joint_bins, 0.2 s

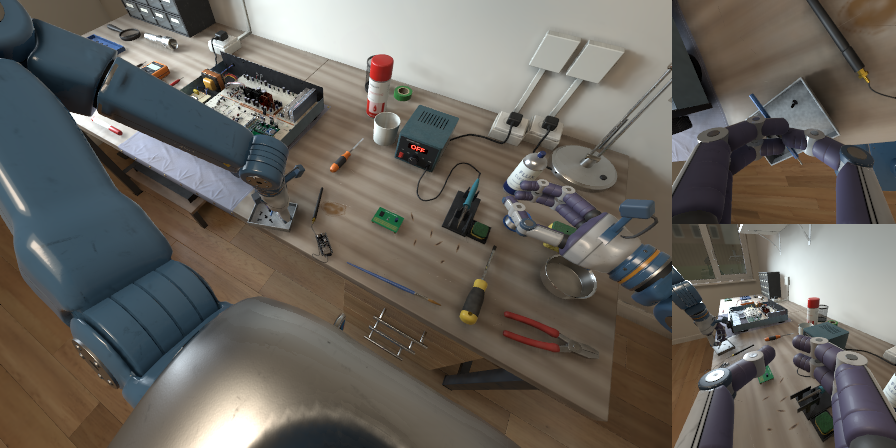R joints 149 25 127 -89 58 107, 518 -80 240, 41 90 -17, 91 -41 0, 19, tips 0 -18 145, 12 17 147, -12 18 147. L joints 156 55 139 72 57 -42, 390 370 41, 17 26 -95, -33 -89 -30, 0, tips 0 7 129, 12 -4 130, -12 -6 130. Torso joints 621. Camera 135 36 607, 44 27 -86, 52 -86 -1

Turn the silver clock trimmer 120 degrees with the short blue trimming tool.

128 128 128 128 128 128 38 128 128 128 128 128 128 128 128 128 129 132 129 126 132 127 0 128 128 128 128 128 128 128 128 128 128
